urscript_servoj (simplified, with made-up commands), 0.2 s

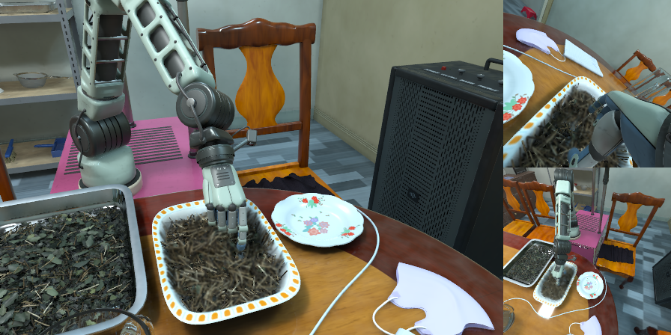R joints -34 20 -13 108 -33 19 53, 875 171 59, 3 1 -100, 100 0 3, 45, tips 13 2 99, 12 81 103, 6 36 62, -9 34 55, -18 33 50. Camera 1377 40 451, -84 27 -46, 31 95 0
servoj([-0.6013, 0.3523, -0.2199, 1.8858, -0.5762, 0.3243, 0.9214])
rq_move(113)
set_thumb([0.013, 0.002, 0.099])
set_index([0.012, 0.081, 0.103])
set_middle([0.006, 0.036, 0.062])
set_ring([-0.009, 0.034, 0.055])
set_little([-0.018, 0.033, 0.050])

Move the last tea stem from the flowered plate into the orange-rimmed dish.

servoj([-0.5747, 0.2692, -0.1796, 1.8900, -0.5369, 0.4015, 0.8595])
rq_move(71)
set_thumb([0.014, -0.009, 0.103])
set_index([0.013, 0.087, 0.104])
set_middle([0.006, 0.036, 0.061])
